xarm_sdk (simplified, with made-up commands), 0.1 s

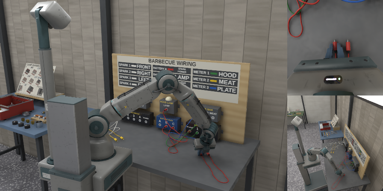R 455 -415 16, 46 28 -84, 52 -85 0, 12. Camera -1039 -738 773, 88 40 -27, 41 -91 -2
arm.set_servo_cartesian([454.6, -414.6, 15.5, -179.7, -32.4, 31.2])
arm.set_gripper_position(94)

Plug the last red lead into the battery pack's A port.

arm.set_servo_cartesian([451.7, -414.2, 29.4, -179.4, -32.3, 31.0])
arm.set_gripper_position(1)
